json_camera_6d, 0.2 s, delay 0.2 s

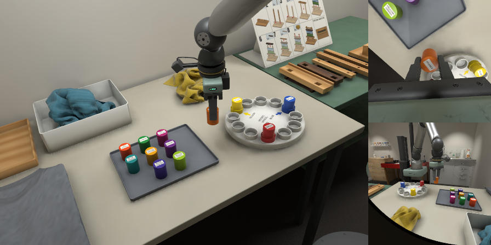R 81 -31 817, 8 80 60, 2 -60 80, 33. Base. Camera 1361, -9 -80 -60
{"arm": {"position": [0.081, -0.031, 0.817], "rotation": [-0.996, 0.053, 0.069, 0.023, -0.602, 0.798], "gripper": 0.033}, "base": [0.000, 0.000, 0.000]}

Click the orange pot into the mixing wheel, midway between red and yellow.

{"arm": {"position": [0.151, -0.056, 0.855], "rotation": [-0.996, 0.057, 0.071, 0.023, -0.602, 0.798], "gripper": 0.000}, "base": [0.000, 0.000, 0.000]}
